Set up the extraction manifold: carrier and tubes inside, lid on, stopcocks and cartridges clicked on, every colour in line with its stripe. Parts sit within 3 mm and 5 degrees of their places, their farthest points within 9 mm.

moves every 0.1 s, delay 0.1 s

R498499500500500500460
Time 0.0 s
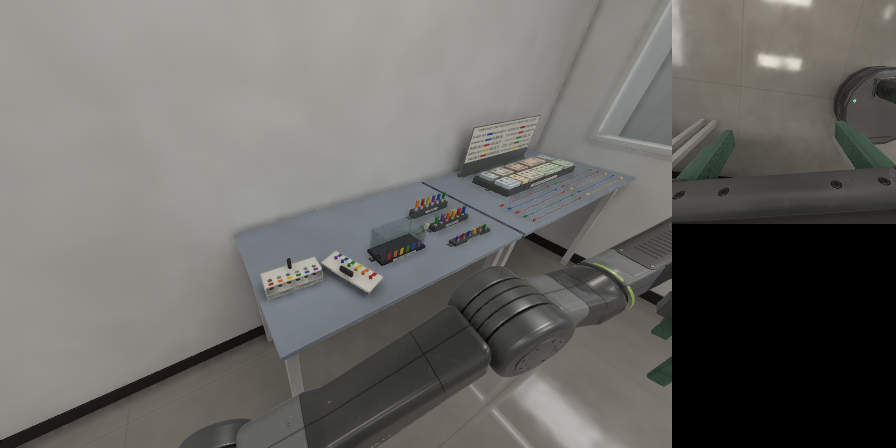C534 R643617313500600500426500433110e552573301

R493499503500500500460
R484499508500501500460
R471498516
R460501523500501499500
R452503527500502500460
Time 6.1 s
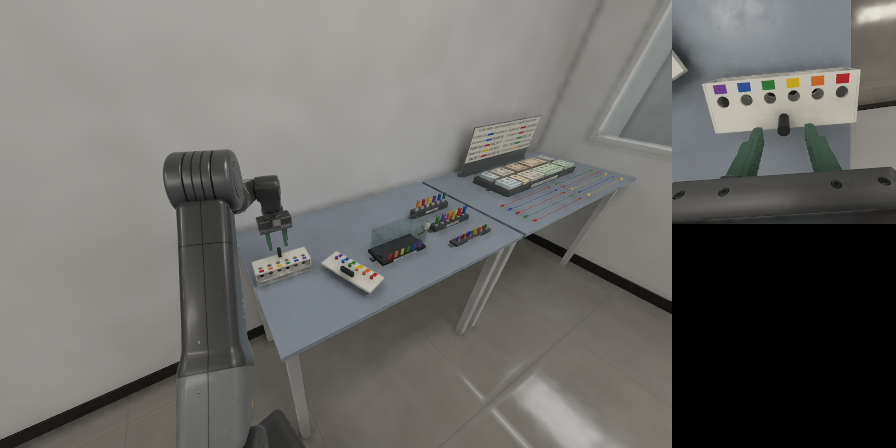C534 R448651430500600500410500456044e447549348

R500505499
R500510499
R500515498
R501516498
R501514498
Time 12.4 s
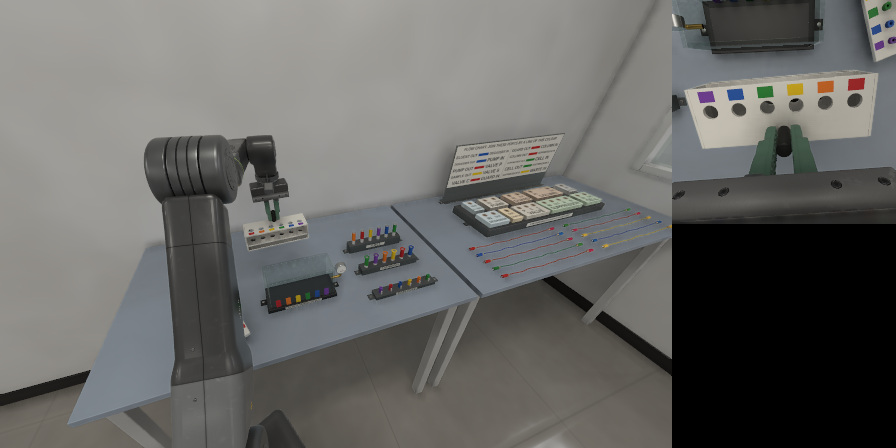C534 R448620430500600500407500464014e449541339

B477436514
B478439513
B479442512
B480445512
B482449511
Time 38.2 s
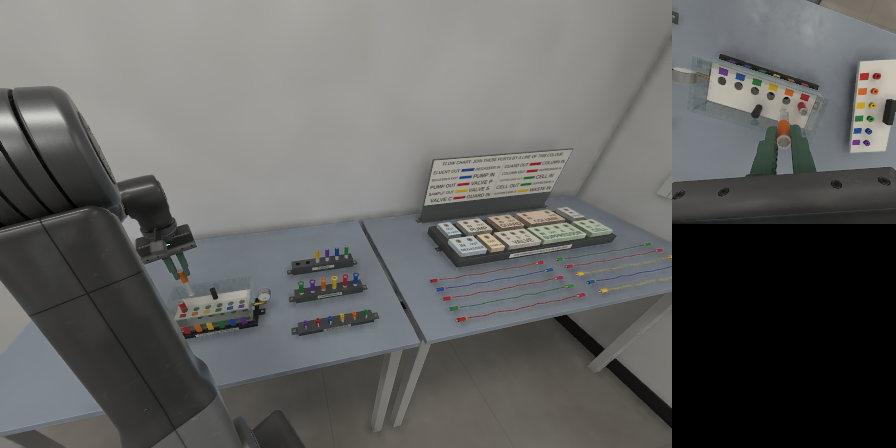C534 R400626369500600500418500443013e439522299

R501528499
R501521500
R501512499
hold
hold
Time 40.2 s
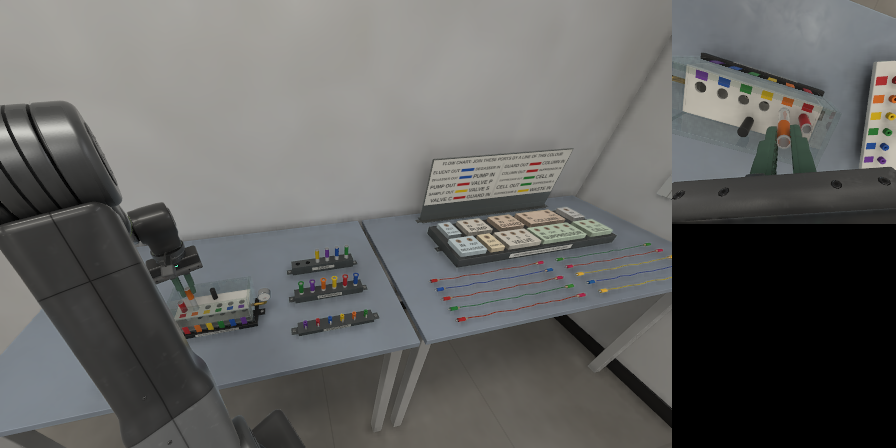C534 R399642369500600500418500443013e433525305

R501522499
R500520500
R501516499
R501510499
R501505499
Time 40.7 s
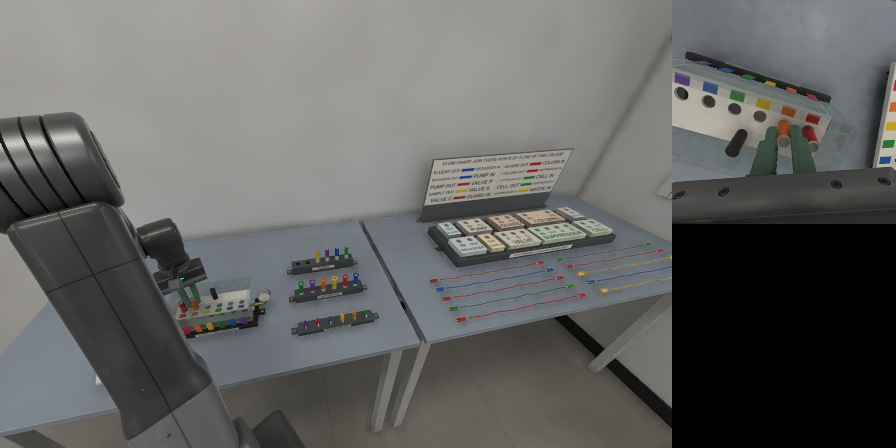C534 R400653369500600500418500443013e429529310

R501502499
hold
hold
R501500499500500500510
R501500499500500500508
hold
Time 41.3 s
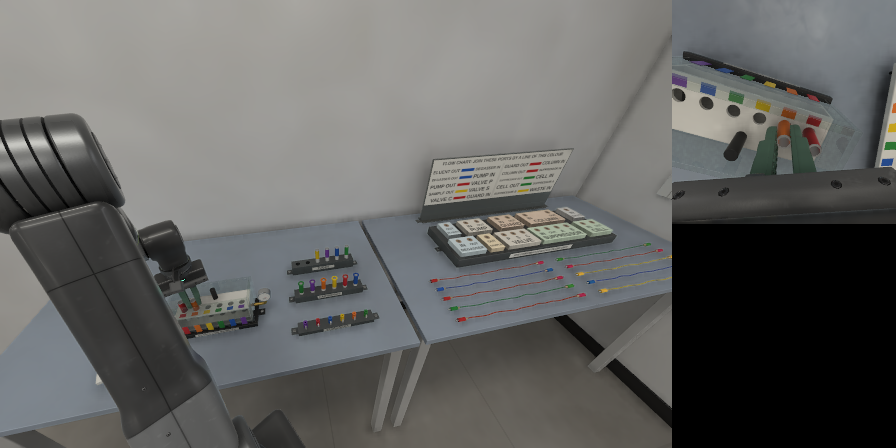C534 R400654369500600500418500443013e429529311

R500500499
hold
hold
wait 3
R501489500
R501479500
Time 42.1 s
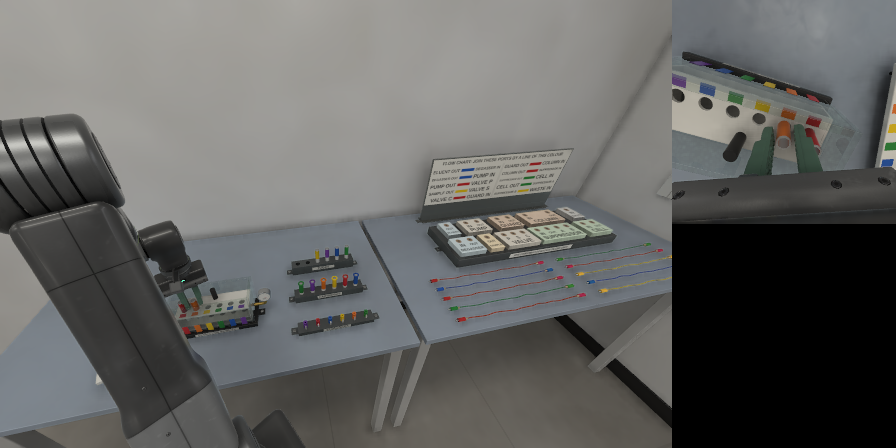C534 R400654369500600500418500443021e429529311

R501475499
R502477500
R510484506
R520491514
R532496523
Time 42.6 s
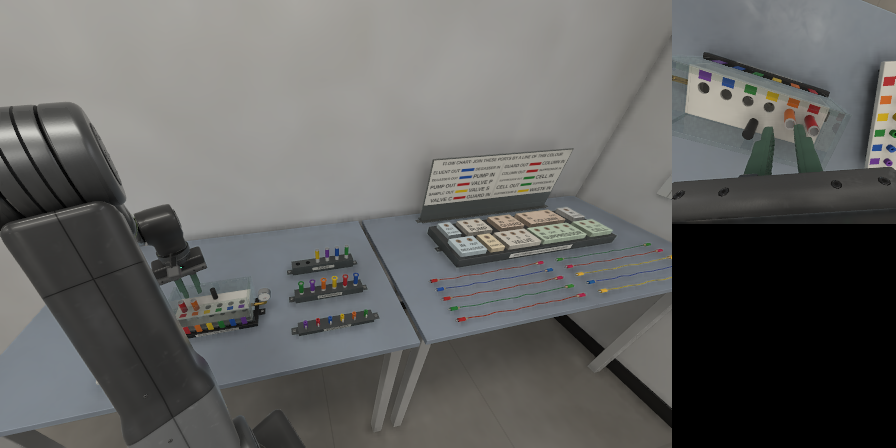C534 R402643371500600500418500443021e434526307

R540498529
R545499531
R546499532
R546499532
R546499532
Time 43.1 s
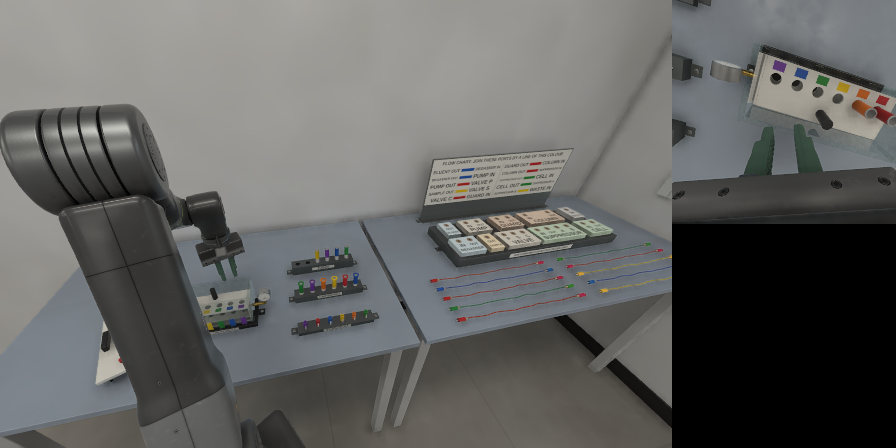C534 R424642387500600500418499443021e440527314

R545500532
R545501532
R545502532
R546502531
R545502531
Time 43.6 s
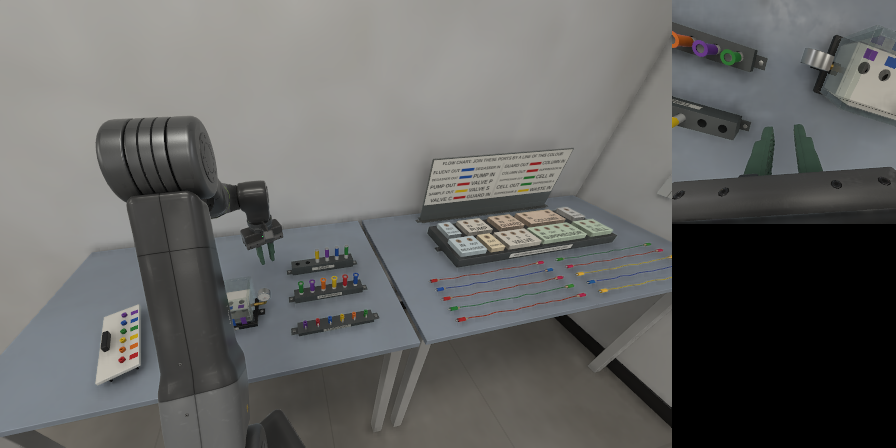C534 R448643405500600499418499443021e448532327

R545503532
R545504532
R544506531
R543508530
R539510527
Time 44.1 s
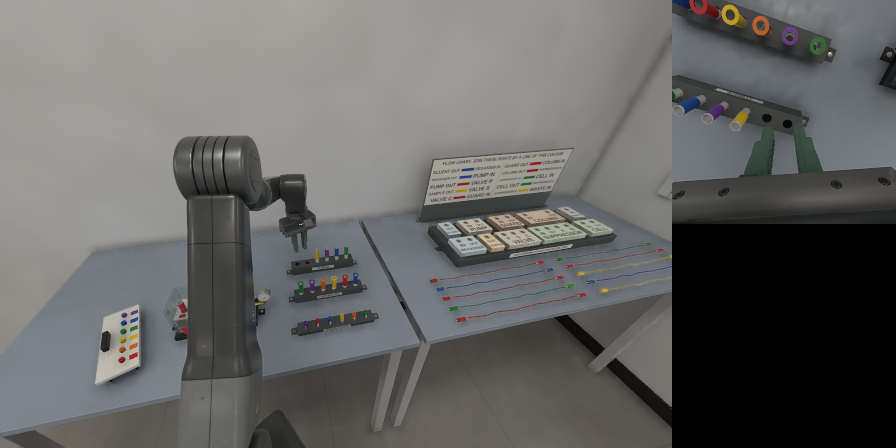C534 R472646422500600499418499443021e458541341

R529511520
R517511511
R508507504
hold
hold
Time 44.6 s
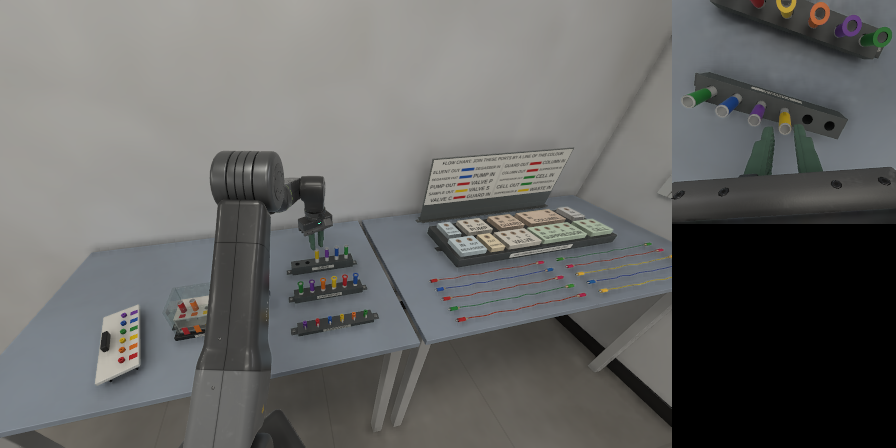C534 R483651430500600500418500443021e464549350

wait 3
R499499498
hold
R499498499
hold
hold
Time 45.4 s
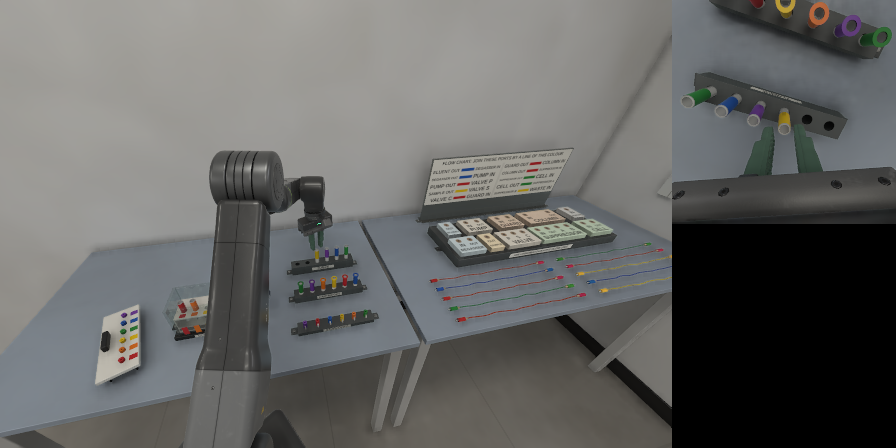C534 R483651430500600500418500443021e464549350

R500507498
R500515499
R499518499
R499515499
R500508498
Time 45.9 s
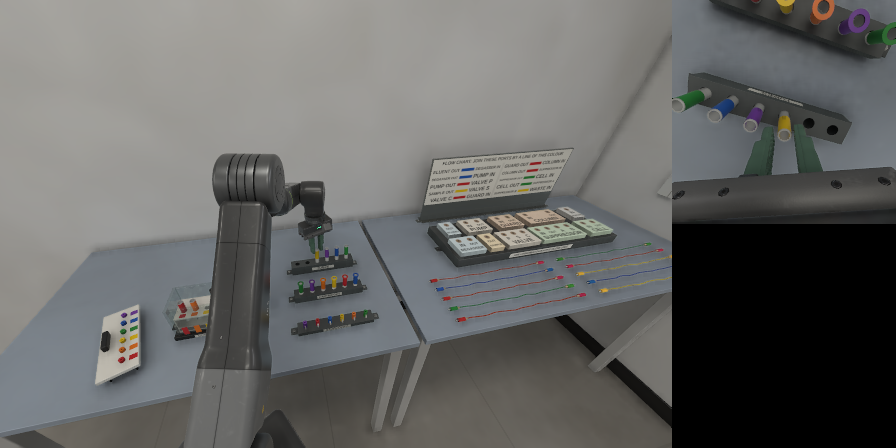C534 R482656430500600500418500443021e464551351

hold
R500499499
R500499499500500500488
hold
hold
hold
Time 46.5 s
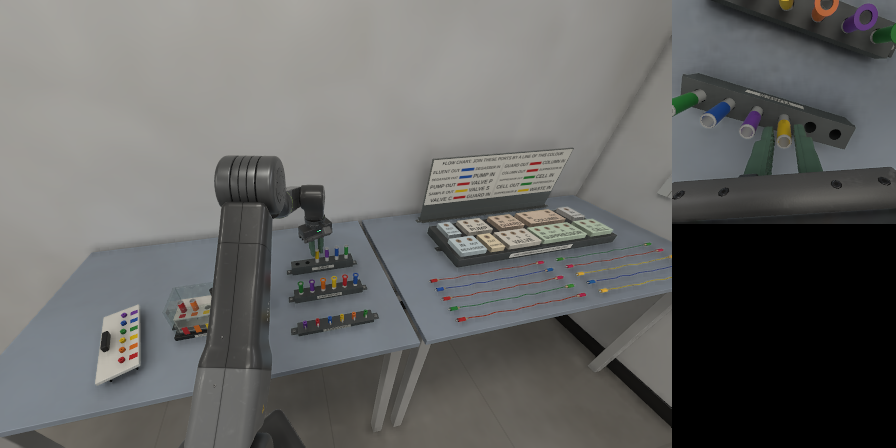C534 R483658430500600500418500443021e464552352

hold
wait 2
R500499499501500500495
R500499499501500500504
hold
hold
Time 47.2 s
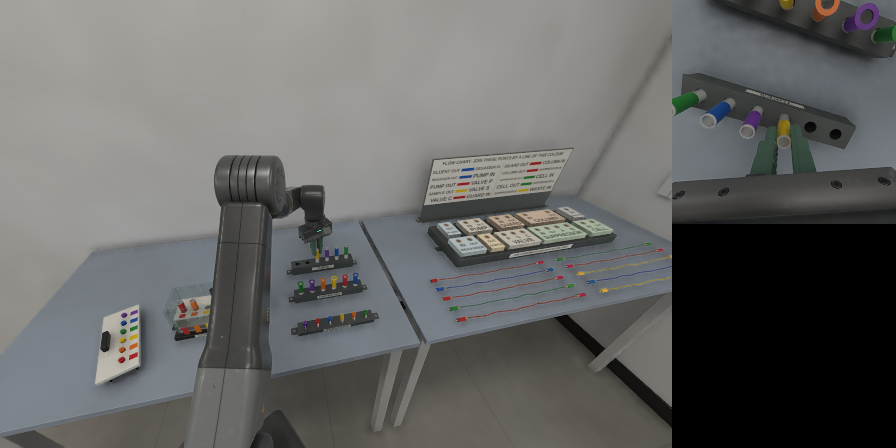C534 R483658430500600500418500443013e464552352

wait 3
R499490498
R499478498
R500464499
R499456498
R491456491
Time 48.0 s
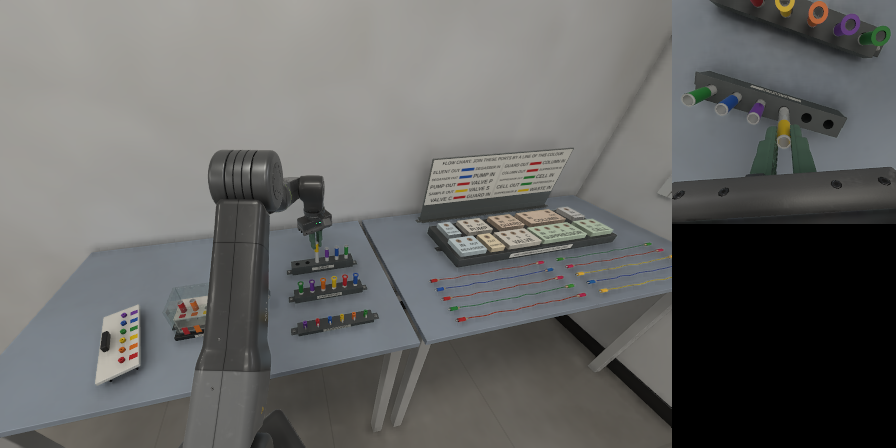C534 R482648430500600501418500443013e464549349

R480460484
R470468476
R464475470
R461481467
R459484467
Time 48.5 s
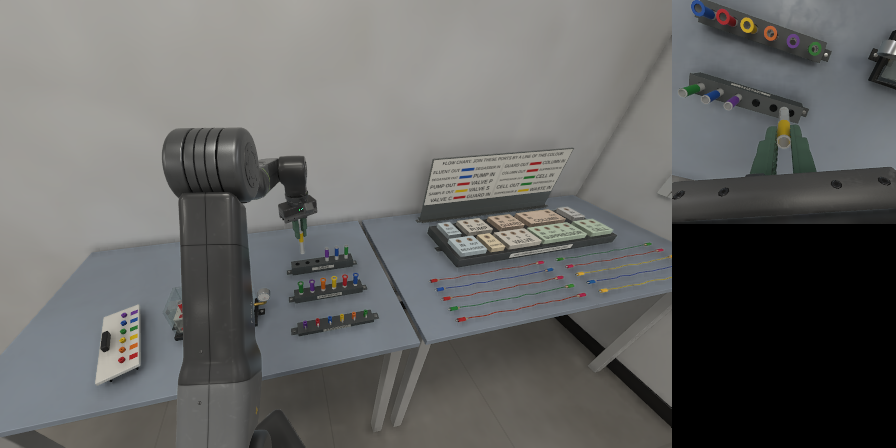C534 R469631419500600501418501443013e459537336

R458487466
R458489465
R458491465
R458493466
R458494466
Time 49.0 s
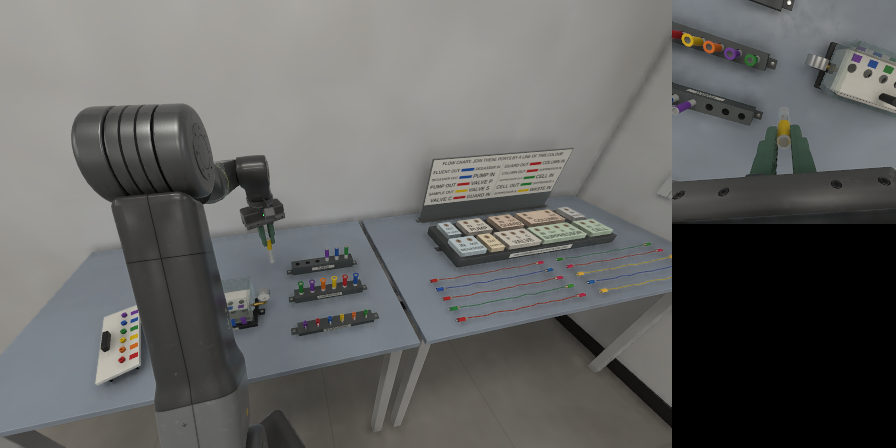C534 R447625402500600501418501443013e451527319

R457494466
R457495465
R457497465
R458498465
R459498466
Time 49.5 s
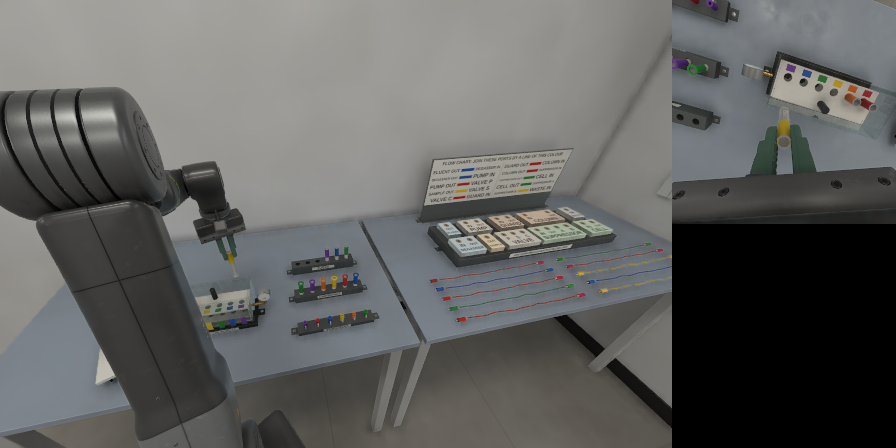C534 R424623384500600501418501443013e446522305

R462500469
R467502474
R478505482
R489510490
R496520496
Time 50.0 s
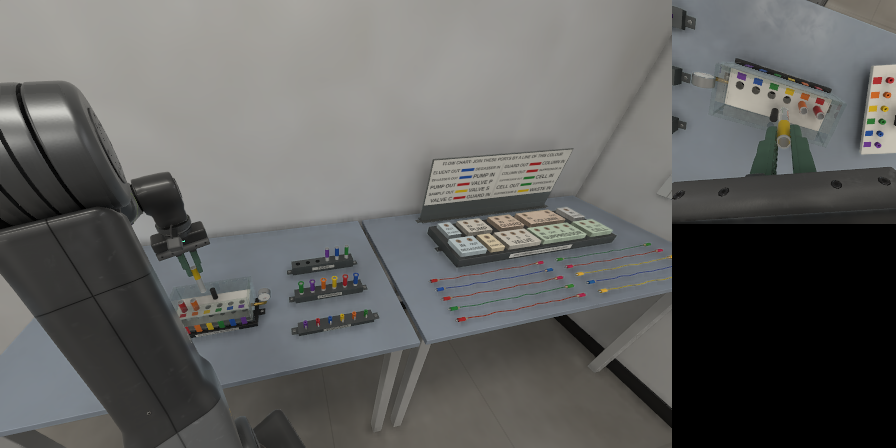C534 R408624371500600501418501443013e443521298

R499530499
R500530499
R501522499
R501511499
hold
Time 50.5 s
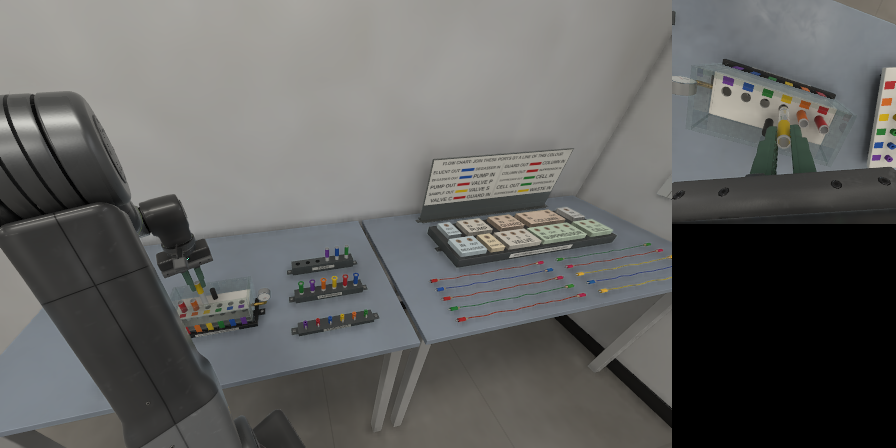C534 R407637370500600500418500443013e439523303

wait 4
R501500500
hold
hold
hold
R501501500
R501503500
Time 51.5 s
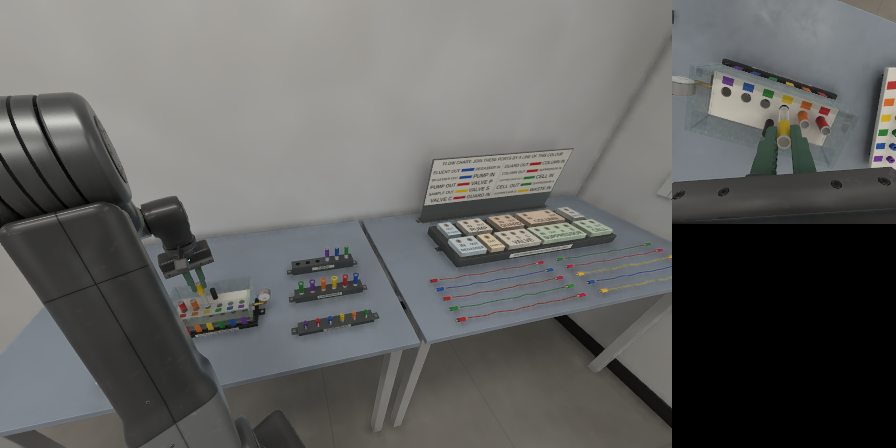C534 R407638371500600500418500443013e438523303

R500505500
R500507499
R500511499
R501515499
R501519499
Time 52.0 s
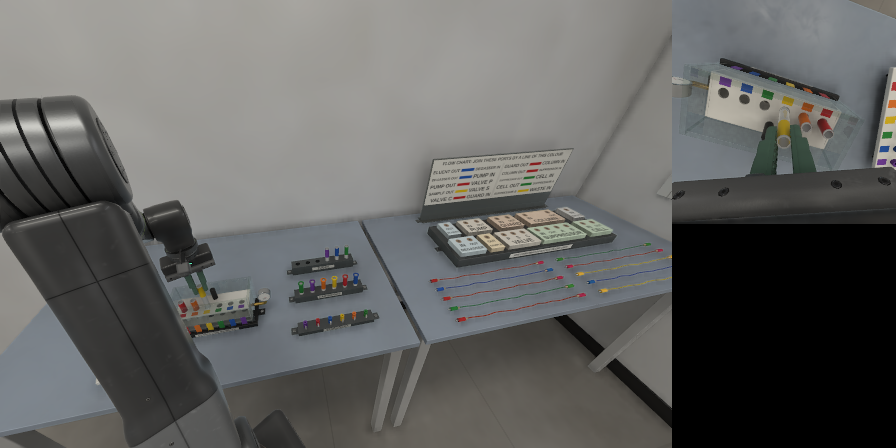C534 R407641371500600500418500443013e437524305

R501522499
R500520499
R500516499
R500510499
R501506499
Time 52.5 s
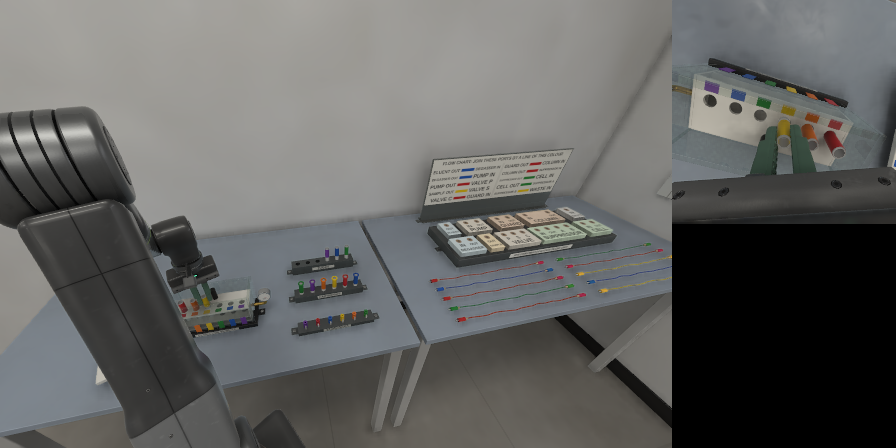C534 R407652371500600500418500443013e433527310

hold
R501500499
hold
hold
R501500499500500500510
R501500499500500500508
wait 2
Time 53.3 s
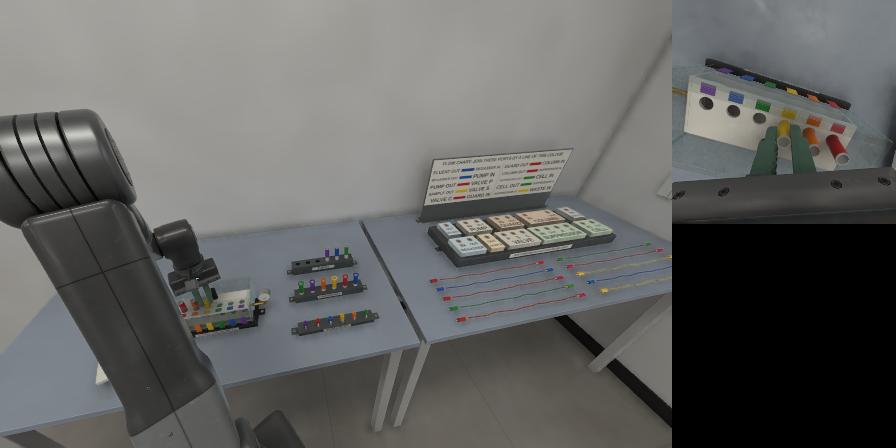C534 R407654371500600501418500443013e432528311

hold
hold
hold
hold
R500499500
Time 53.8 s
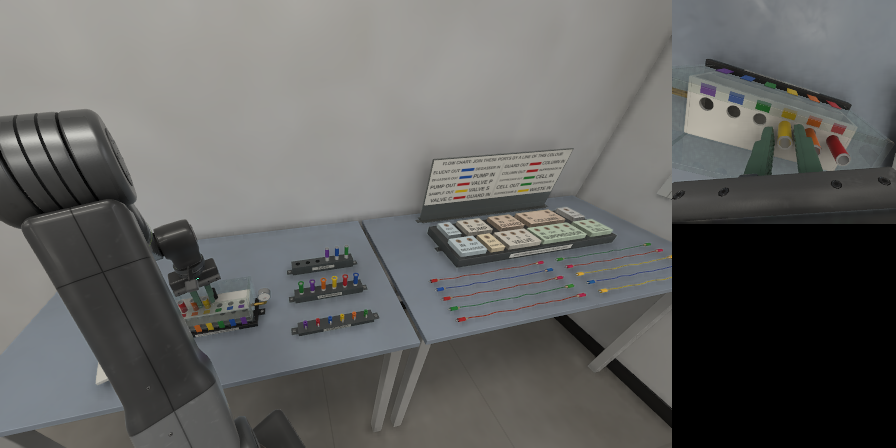C534 R408654371500600500418500443021e432528311

hold
hold
R500490499
R500480499
R501475499
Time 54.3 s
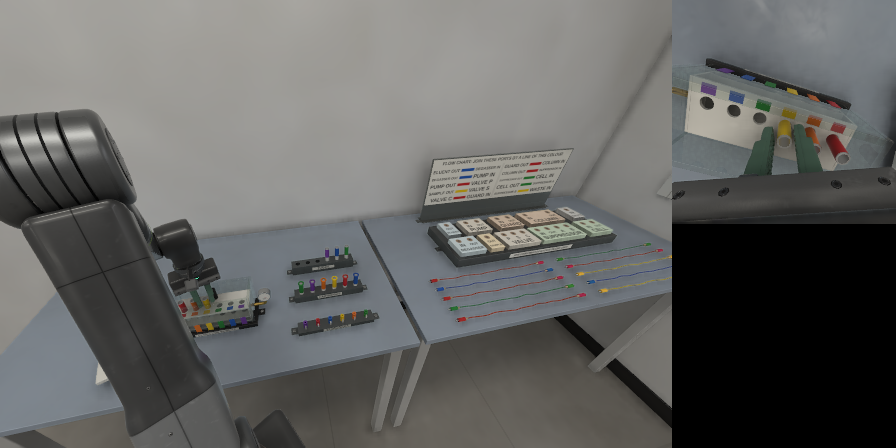C534 R407652371500600500418500443021e433528311

R503477500
R510484505
R519492511
R530496519
R539497524
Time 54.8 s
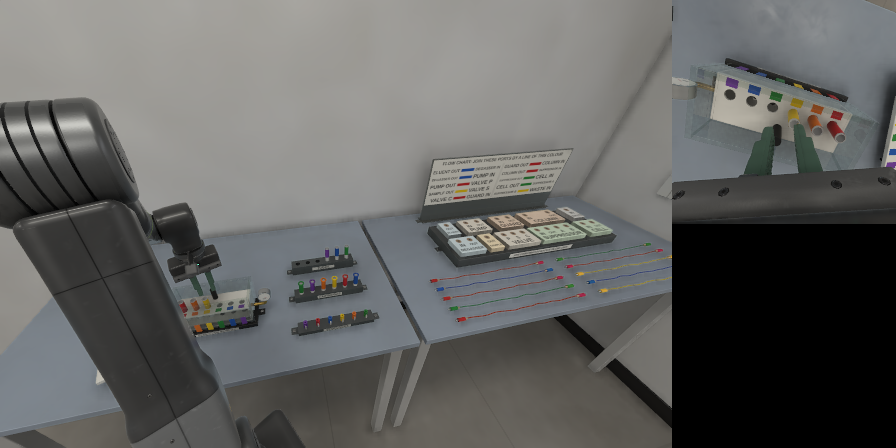C534 R411643373500600500418500443021e438525307

R544498527
R546499527
R546499528
R546499528
R546499528
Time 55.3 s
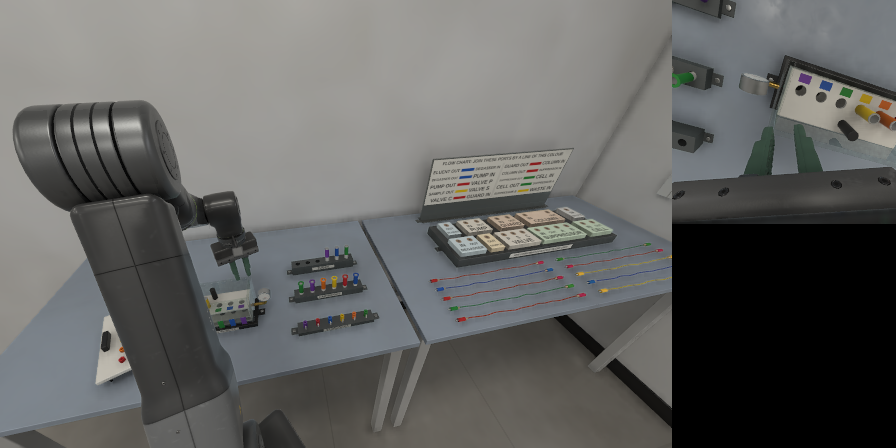C534 R434642388500600500418500443021e445526315

R546500528
R545501528
R545501527
R546500528
R546501528
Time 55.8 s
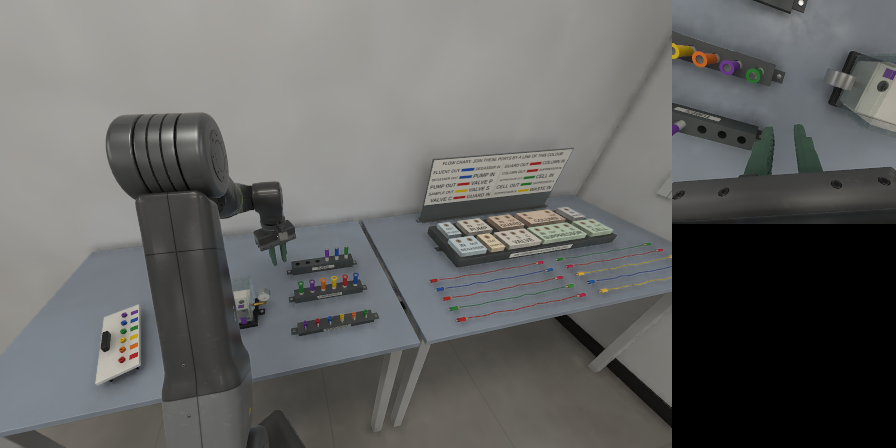C534 R458643403500600500418500443021e454531327

R545502527
R545502527
R545502528
R545503527
R545504527
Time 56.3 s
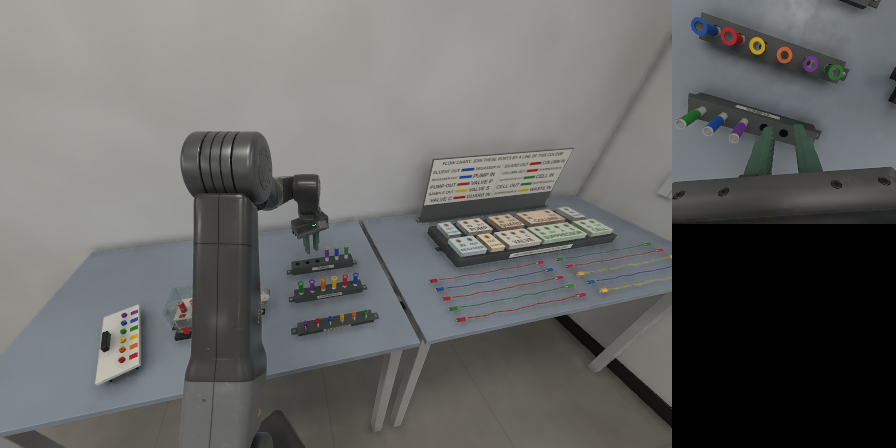C534 R482644418500600500418500443021e464540339

R545505527
R543508526
R539510524
R529511517
R517510510
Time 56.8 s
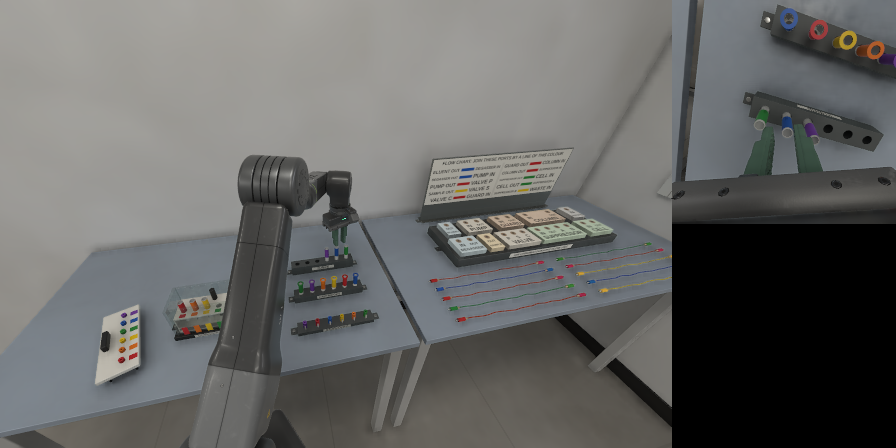C534 R505648433500600500418500443021e475553352

R507505504
R502501501
hold
R500499498500500500500
R499500498
R499506498
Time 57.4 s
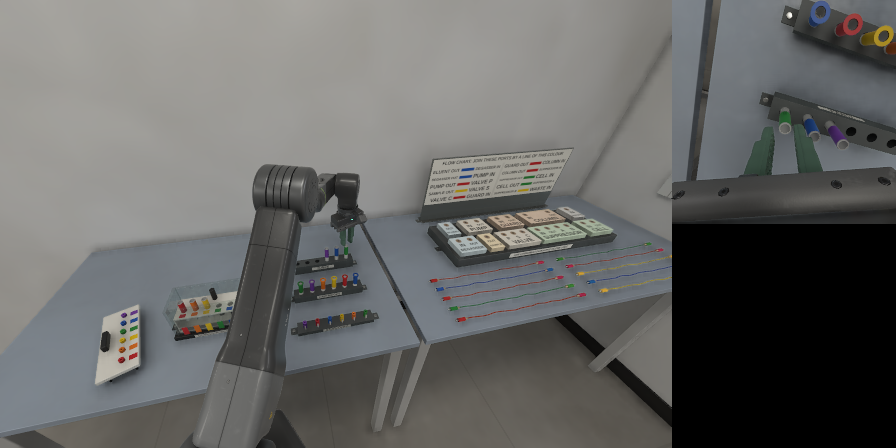C534 R510651436500600500418500443021e478558355

R500514498
R500517499
R500515499
R500508498
R500502498
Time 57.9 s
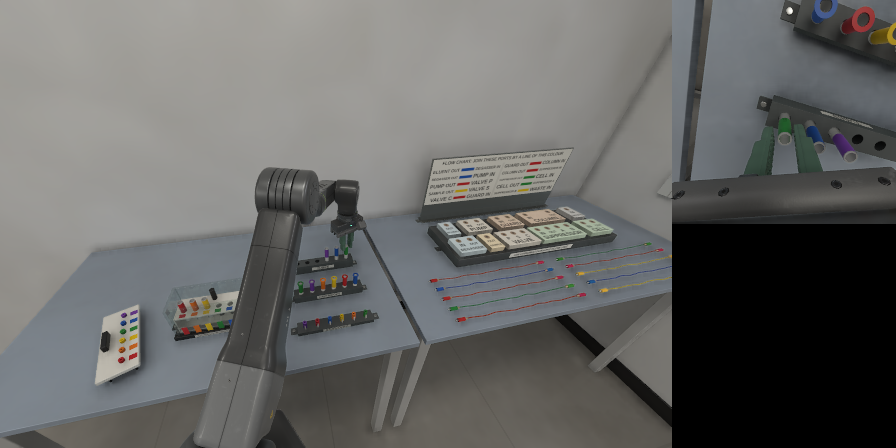C534 R510658436500600500418500443021e478560357

R500499499
R500499499500500500488
hold
hold
hold
hold
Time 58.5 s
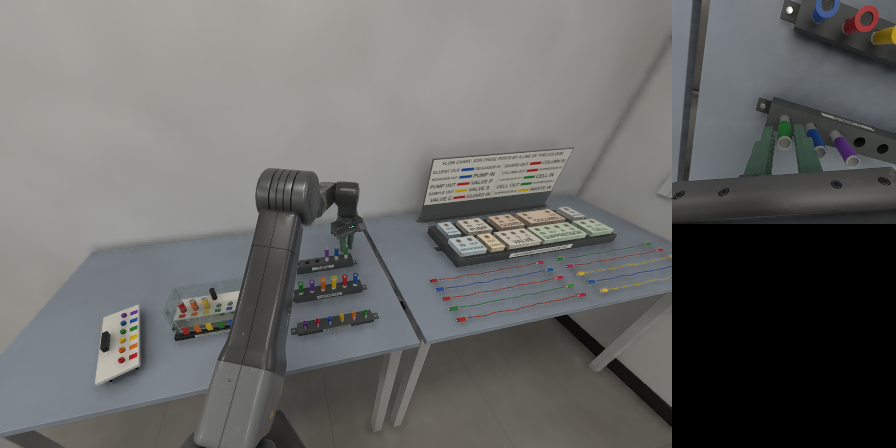C534 R510658436500600500418500443015e478561357

hold
hold
R499499499500500500495
R499499499500500500504
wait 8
R500499498
hold
hold
hold
R500488499
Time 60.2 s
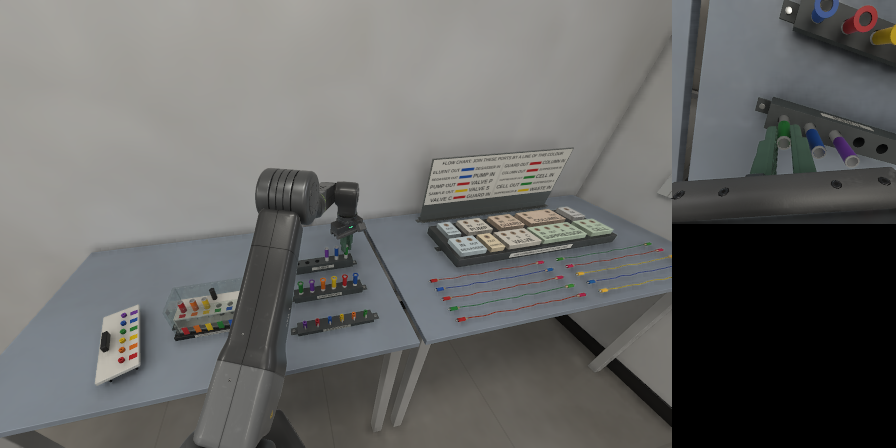C534 R510658436500600500418500443013e478560357

R500476499
R499460498
R498450497
R492444493
R484446489
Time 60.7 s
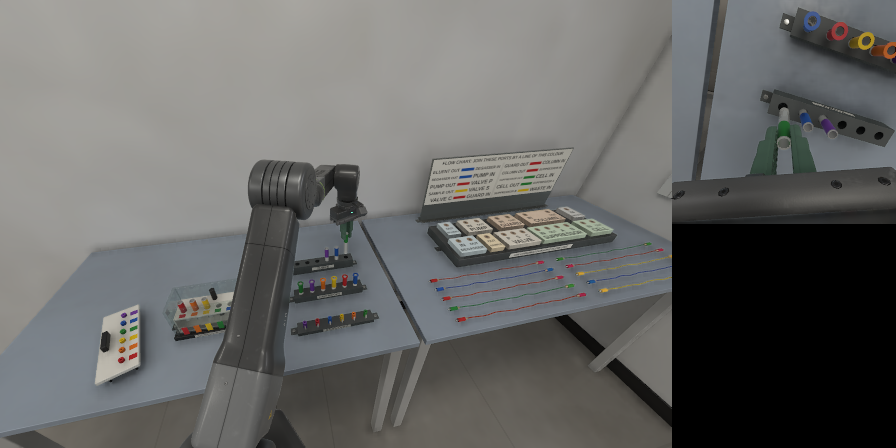C534 R509641435500600500418500443013e477555353

R474453482
R467461476
R460469472
R456476470
R454483468
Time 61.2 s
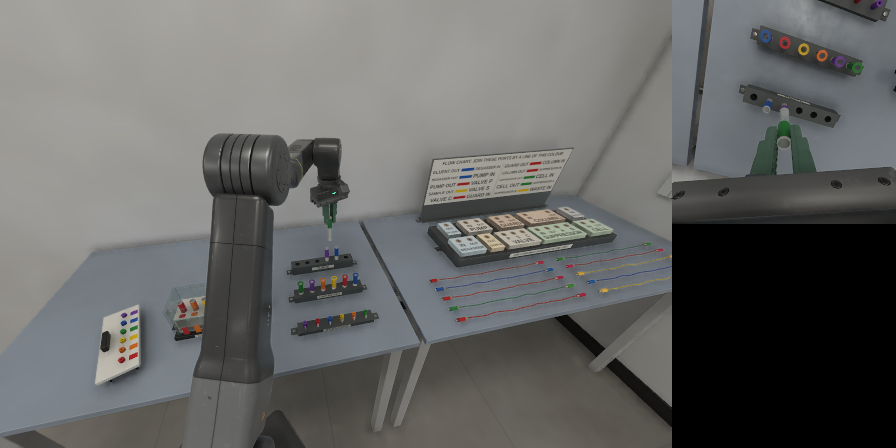C534 R493620424500600500418500443013e469540339

R453488467
R452492467
R452495467
R452498467
R452500467
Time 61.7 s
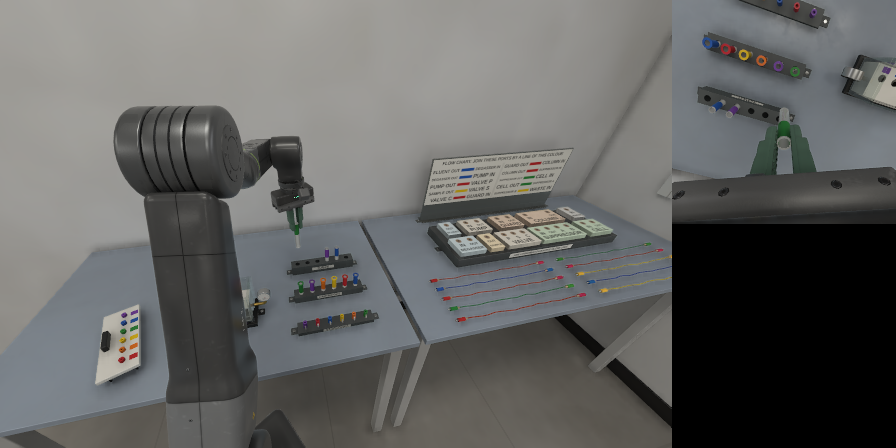C534 R468615407500600500418500443013e459528321

R452502467
R452504467
R452506467
R452507467
R453508467
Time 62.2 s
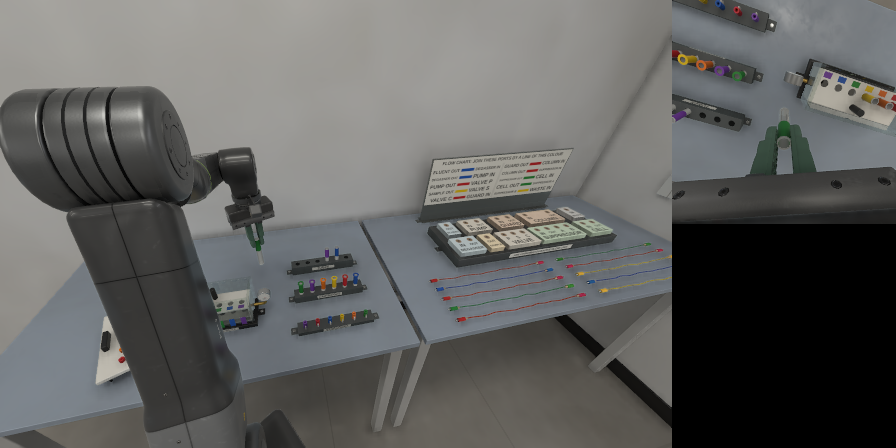C534 R442617391500600500418500443013e452522307

R453509468
R454511469
R457512471
R468511477
R479512485
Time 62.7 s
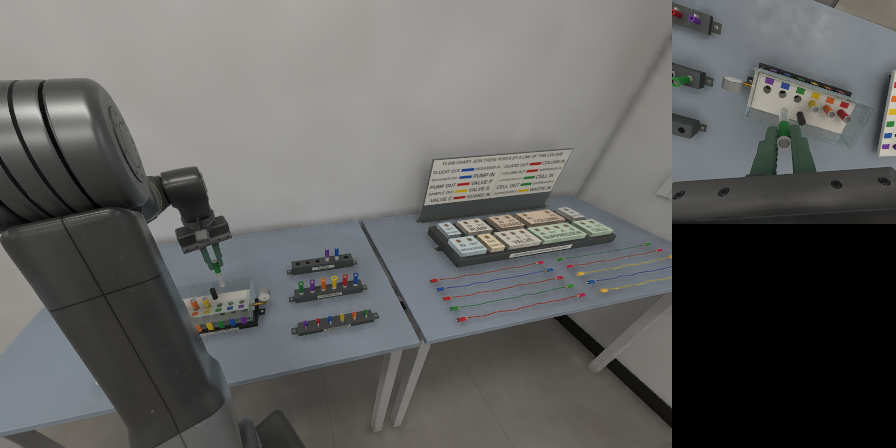C534 R419623375500600500418500443013e447520299

R490520493
R497528498
R501529499
R501523499
R501513499
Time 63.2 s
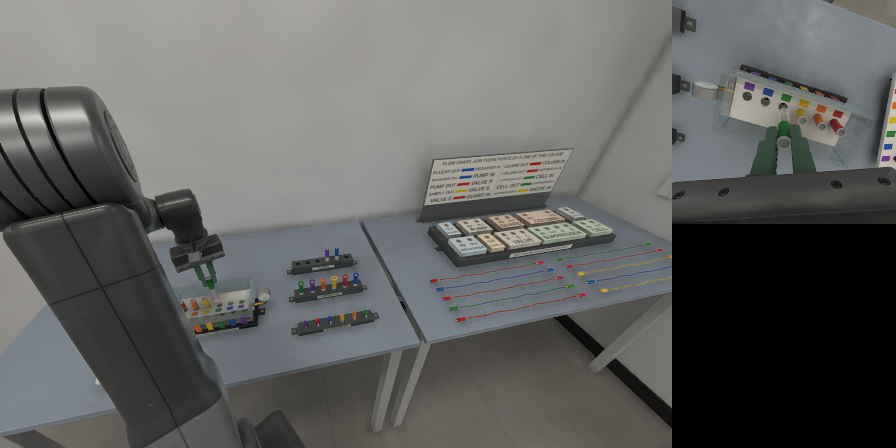C534 R415636372500600500418500443013e442522302

hold
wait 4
R500499500
hold
hold
hold
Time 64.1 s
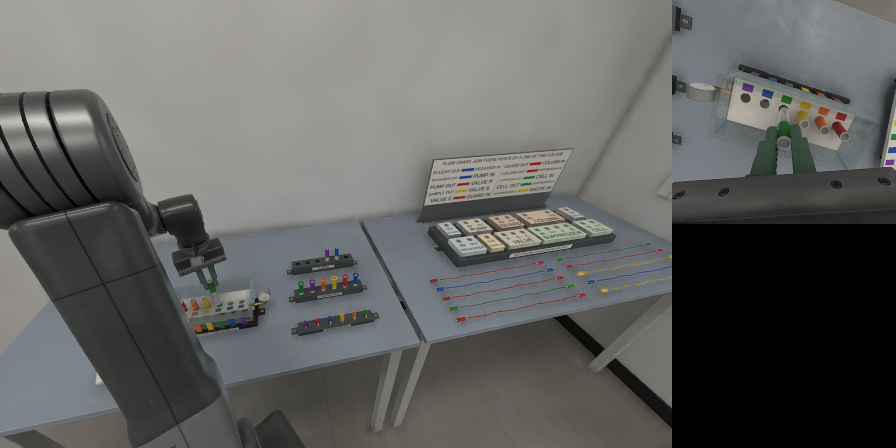C534 R415638372500600500418500443013e441523303

R501502500
R501505500501500500500
R501506499
R500507498
R500511499
R500515499
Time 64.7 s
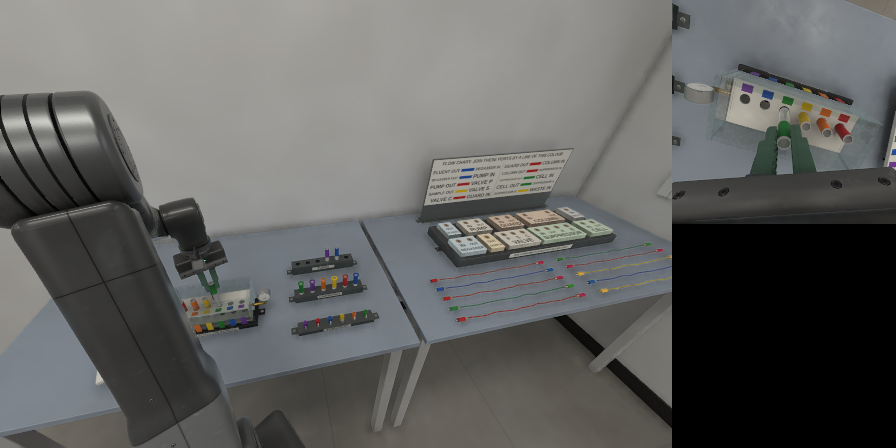C534 R415640372500600501418500443013e441523305

R501520499
R501522499
R500520500
R500515500
R500511499
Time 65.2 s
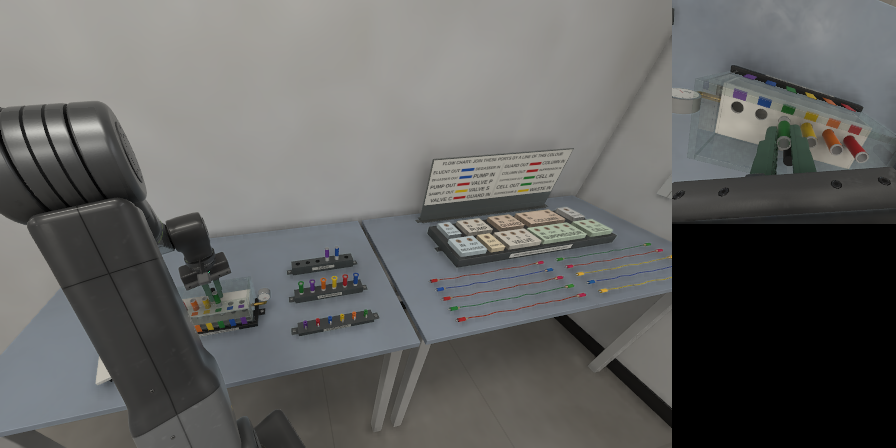C534 R415650372500600501418500443013e437526310

R501506499
R501502499
hold
hold
R500500499500500499510
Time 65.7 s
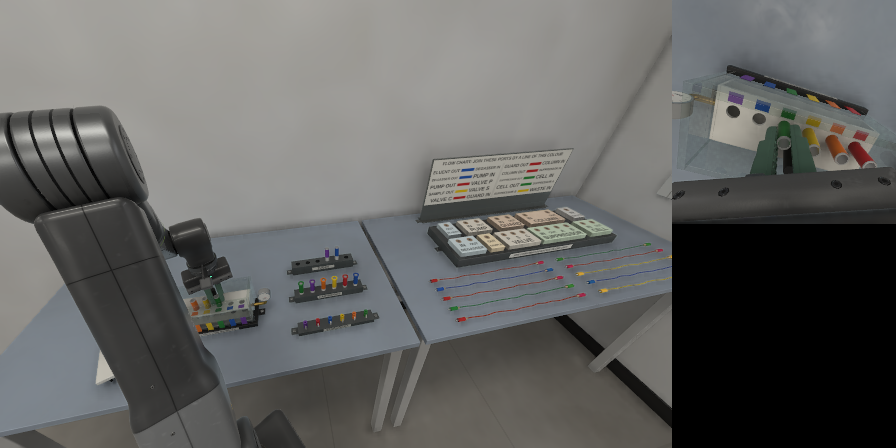C534 R415654372500600501418500443013e436527312

R500500499500500499508
hold
hold
hold
hold
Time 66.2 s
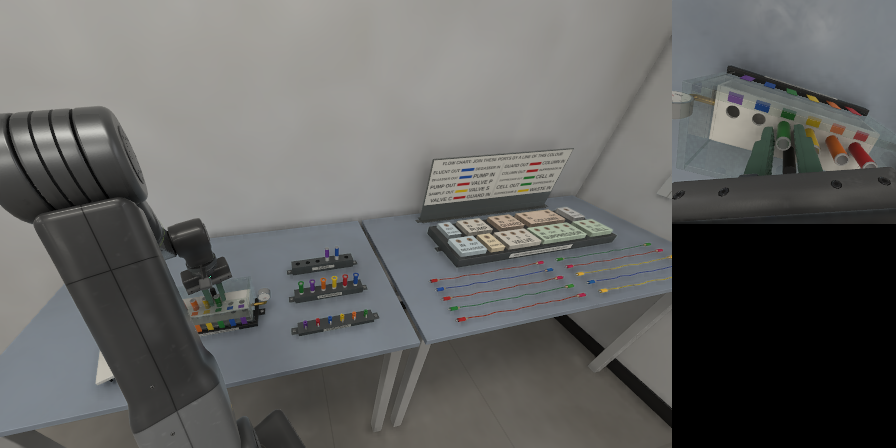C534 R415654372501600501418501443021e435527312

hold
hold
hold
R501489499
R501479499
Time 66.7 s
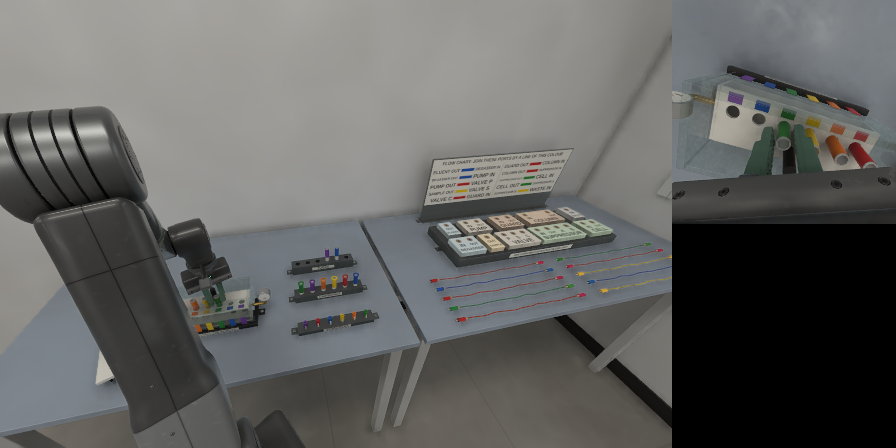C534 R415654372501600500418501443021e435527312

R501475499
R503477501
R511484507
R521492514
R533496523
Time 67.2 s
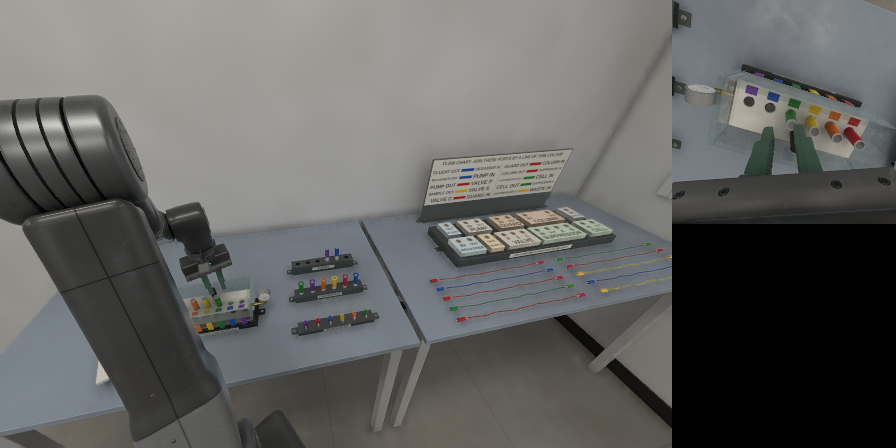C534 R418643375501600501418501443021e440524307

R542497529
R546498532
R547499532500500500500
R546500532
R546500532
